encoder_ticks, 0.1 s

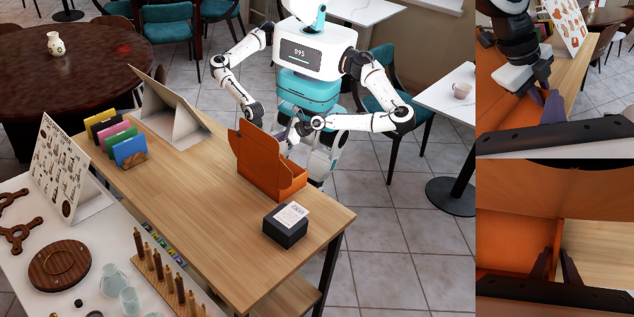R joints 79 7 -96 79 81 -81 82, 460 14 817, 0 0 -100, -15 -99 0, 30. L joints 73 58 -104 128 42 -22 28, 402 32 892, 35 -74 -58, -90 -43 0, 0. Torso joints 363. Base. Camera 1512 819 1943, -59 -49 -64, -65 76 1
2951,2133,951,2947,2967,1132,2977,30,2880,2710,867,3509,2524,1802,2362,0,363,0,0,2048

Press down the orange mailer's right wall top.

2951,2129,952,2937,2970,1131,2970,30,2879,2700,859,3496,2527,1781,2362,0,362,0,0,2048
